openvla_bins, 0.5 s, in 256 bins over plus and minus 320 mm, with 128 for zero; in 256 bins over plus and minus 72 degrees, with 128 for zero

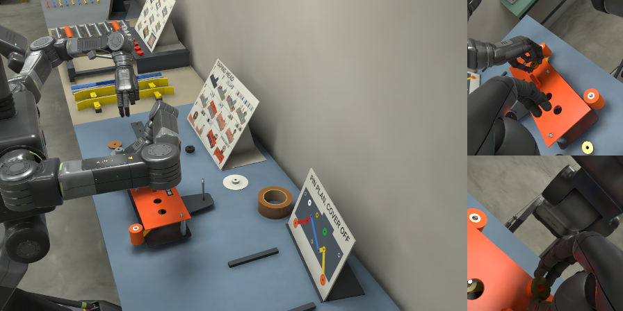R -295 74 1512, -1 83 56, -85 29 -44, 21, tips 15 26 125, 24 63 125, 6 61 125, -10 43 56, -22 42 51. L -376 -163 1661, 0 83 56, -21 -55 81, 56, tips 15 -12 124, 24 -82 125, 6 -83 125, -10 -40 66, -22 -40 59. Base. Camera 1063, 1 -83 -56

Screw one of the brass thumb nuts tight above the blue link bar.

124 129 133 128 128 128 16 128 128 128 128 128 128 128 128 128 128 128 128 128 128 128 128 128 128 128 128 128 148 128 128 128 128 128 128 128 128 128 128 128 128 128 128 128 128 128 128
